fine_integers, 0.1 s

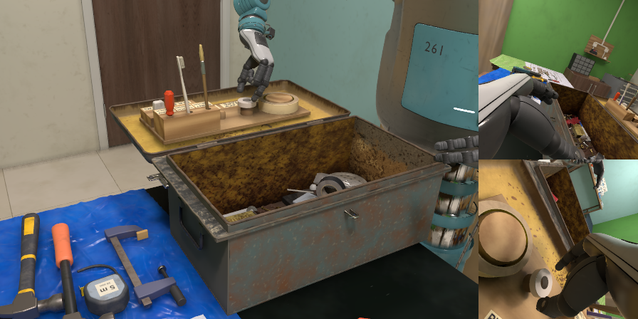R 379 -351 953, 40 -7 -92, 20 98 1, 34, tips 15 13 125, 15 80 126, 6 44 74. L 377 159 1005, 1 -92 -39, -99 4 -12, 96, tips 15 12 123, 21 -106 124, 4 -106 125. Base. Camera 1089 452 1321, -58 -68 -45, -77 64 2
37859,-35087,95261,2844,27127,-417,3387,1531,1287,12458,1546,7998,12574,601,4350,7425,37675,15919,100466,14277,-16103,10712,9600,1514,1194,12311,2121,-10562,12426,406,-10615,12531,0,0,0

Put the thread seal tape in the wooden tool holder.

37731,-35021,94259,2838,27156,-436,3389,1545,1281,12455,1549,8010,12573,568,4361,7372,37682,15913,100461,14277,-16102,10711,9600,1513,1192,12311,2123,-10561,12426,406,-10614,12531,5,-7,0
